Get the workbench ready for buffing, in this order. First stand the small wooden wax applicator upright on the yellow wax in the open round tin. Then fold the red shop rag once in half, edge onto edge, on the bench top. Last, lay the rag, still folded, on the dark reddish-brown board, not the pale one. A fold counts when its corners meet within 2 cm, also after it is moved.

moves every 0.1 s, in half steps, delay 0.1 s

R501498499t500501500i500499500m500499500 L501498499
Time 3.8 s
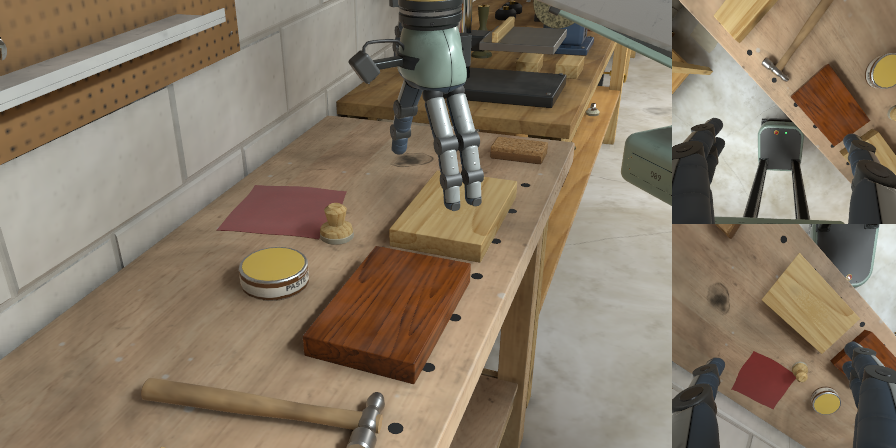C528 R531585554500600500534500406126t500425646i512574647m488574647e553534546 L522576422500600500466500594126t500575645i512426647m488426647e545524423

R499500499500506500500t500512500i500488500m500488500
R494502497500514500500
R489508494500526503500t500511499i500489499m500489499
R486512491500536503500t500507499i500490499m500490499
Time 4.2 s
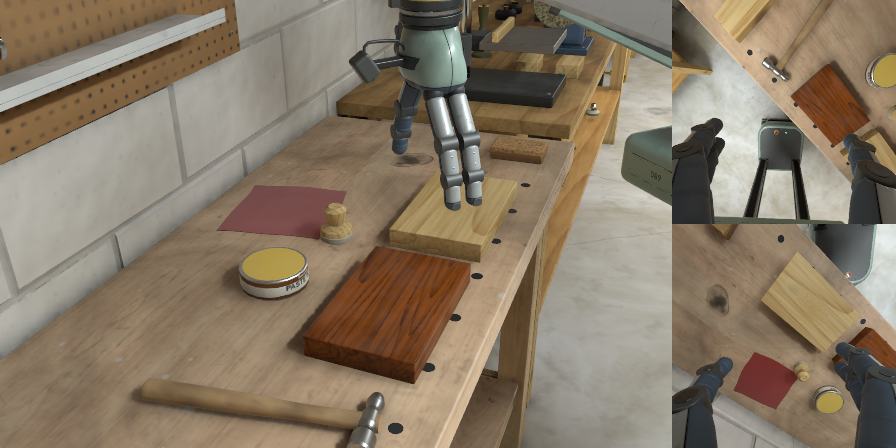C528 R531586554500600500527500404108t500437646i512562647m488562647e553535546 L522576422500600500466500594126t500575645i512426647m488426647e545524423

R483514491501542504500t500506500i500489500m500489500
R483516491500546503500t500506500i500488500m500488500
R482516490500546503500t500506500i500488500m500488500
R482516490500548503500t500507500i500488500m500488500
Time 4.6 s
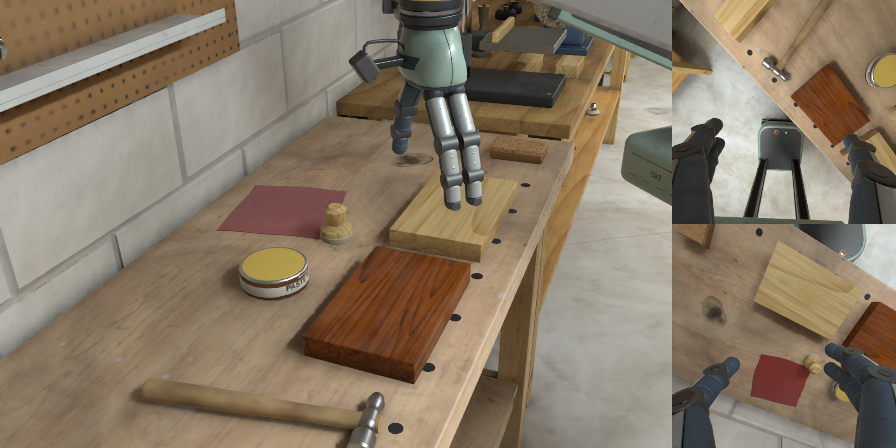C528 R528589552498600500501500400087t500444646i512549647m488549647e551537545 L522575422500600500466500594126t500575645i512426647m488426647e545524423

R482514490500548503500t500508500i500495500m500495500
R482516490498548504500t500509500i500495500m500495500
R482516490498546504500t500509500
R483516488498546504500t500498500i500499500m500499500
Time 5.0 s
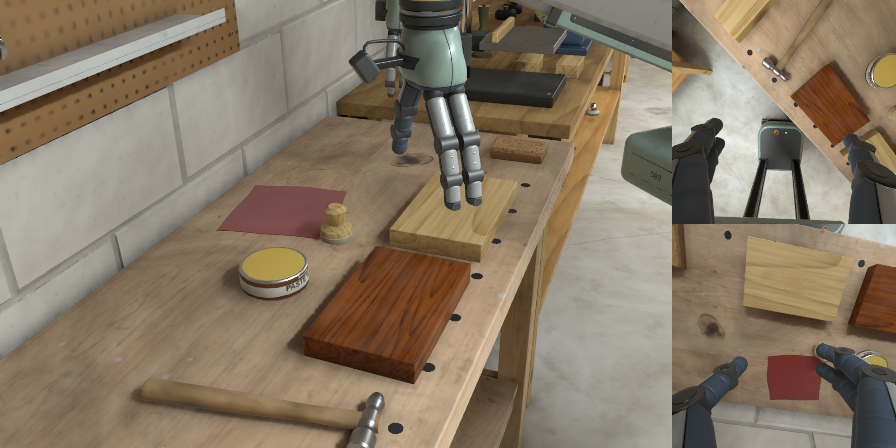C528 R524592550496600501472500404071t500454646i512542647m488542647e549540543 L522576422500600500466500594126t500575645i512426647m488426647e545524423

R483516488498546504500t500505500i500493500m500493500
R483516488498548504500t500503500i500499500m500499500
R483516488498546504500
R483516488498546504500t500503500i500499500m500499500
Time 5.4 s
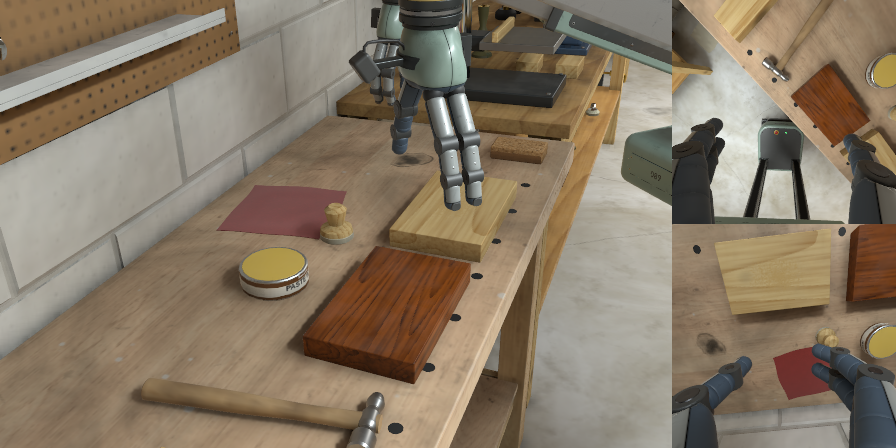C528 R521595549494600501446498416065t500457646i512539647m488539647e547542541 L522576422500600500466500594126t500575645i512426647m488426647e545524423

R483516488498546504500i500501500m500501500
R485516490498548504500
R483516488497548506500
R485516487496548504500
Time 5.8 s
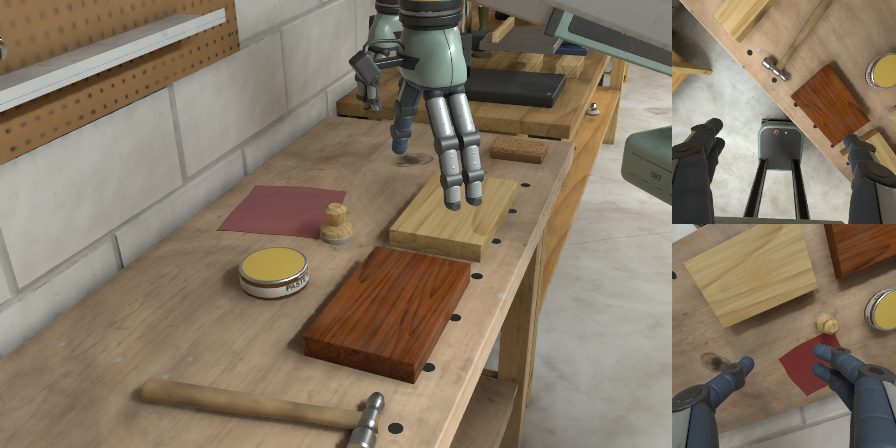C528 R518598547492600502425496434064t500458646i512539647m488539647e546545539 L522576422500600500466500594126t500575645i512426647m488426647e545524423

R485516487496546504500
R485516487496546504500
R483514488496546504500
R485514487496546504500
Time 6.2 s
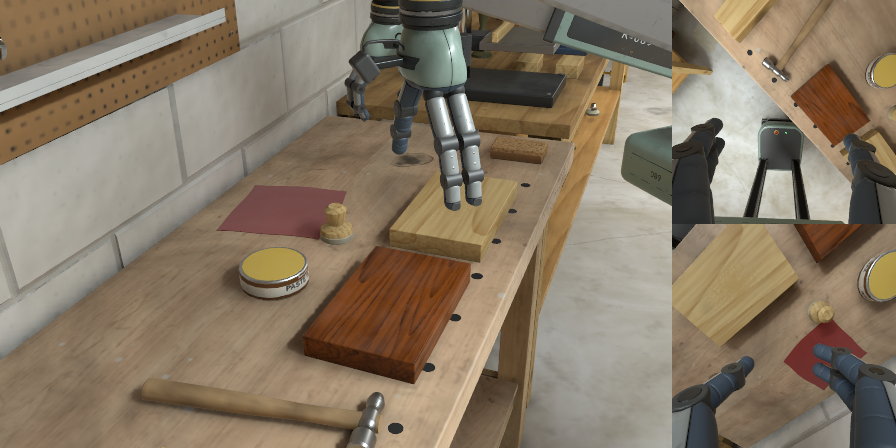C528 R515602545490600502410492458064t500458646i512539647m488539647e544548538 L522576422500600500466500594126t500575645i512426647m488426647e545524423

R485516487496546504500
R485518487496548504500
R485516487496548504500
R485516487494546506500
